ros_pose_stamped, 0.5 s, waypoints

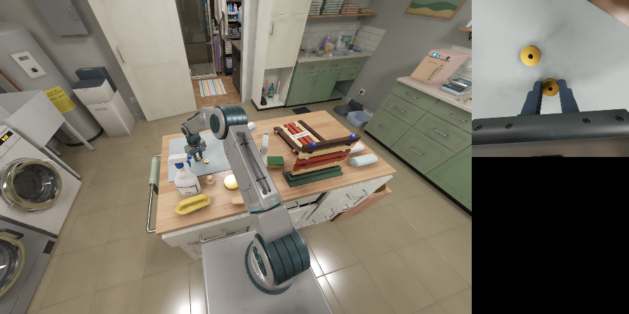R 658 196 22, 0 0 -100, -53 85 0, 25. Base. Head -14 48. Camera 0 131 725, 65 -16 -74, -24 -97 0
pose: {position: {x: 0.6576, y: 0.1963, z: 0.0215}, orientation: {x: 0.274, y: -0.962, z: 0.000, w: 0.002}}
gripper: {position: 0.0246}
base: {forward: 0.0000, left: 0.0000, turn_left: 0.000}
head: {pan: -0.245, tilt: 0.838}

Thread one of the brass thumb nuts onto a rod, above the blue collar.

pose: {position: {x: 0.6457, y: 0.1473, z: 0.0902}, orientation: {x: 0.332, y: -0.943, z: -0.002, w: 0.004}}
gripper: {position: 0.0148}
